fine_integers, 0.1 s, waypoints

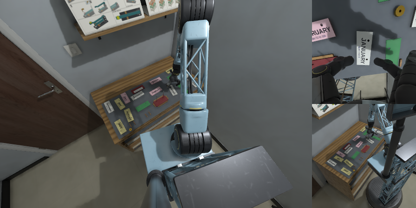R 630 -192 886, 0 0 -100, 10 -100 0, 54, tips 0 -40 163, 30 123 158, 0 37 165, -30 123 158. Base. Camera 4 184 1736, 48 -14 -86, -28 -96 0
62988,-19151,88589,31335,1532,-58,5354,0,-3951,16262,3034,12330,15832,0,3733,16467,-3034,12329,15833,0,0,0

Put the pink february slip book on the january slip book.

62991,-19153,85653,31335,1533,-57,5297,0,-3965,16255,3034,12567,15681,0,3705,16429,-3034,12566,15682,19,0,11
